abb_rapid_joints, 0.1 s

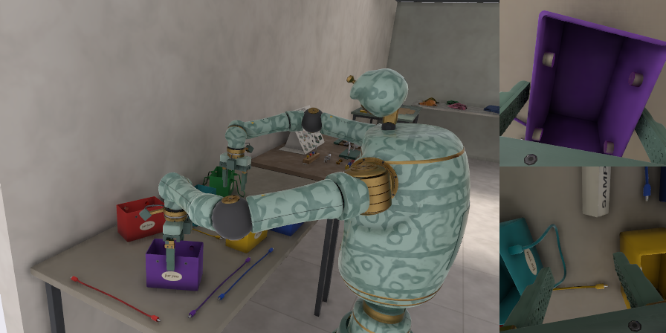R joints 108 9 -114 57 -97 92 -79, 610 -91 161, 0 1 -100, -100 -8 0, 65. L joints 84 47 -84 79 -131 101 27, 560 323 87, 0 1 -100, 44 -90 -1, 110. Torso joints 304. Base. Camera -55 1086 688, 43 -85 -31, -88 -47 6
T_ROB_R: MoveAbsJ [107.9,9.3,-113.6,56.5,-96.6,91.7,-78.8], vmax, fine, tool0;
T_ROB_R: g_MoveTo 64.9;
T_ROB_L: MoveAbsJ [84.4,46.7,-83.9,78.9,-130.5,101.4,26.8], vmax, fine, tool0;
T_ROB_L: g_MoveTo 110.0;
Set_torso [303.6];
Set_base [0.0,0.0,0.0];

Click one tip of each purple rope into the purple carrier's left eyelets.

T_ROB_R: g_MoveTo 61.9;
Set_base [0.1,0.0,0.0];
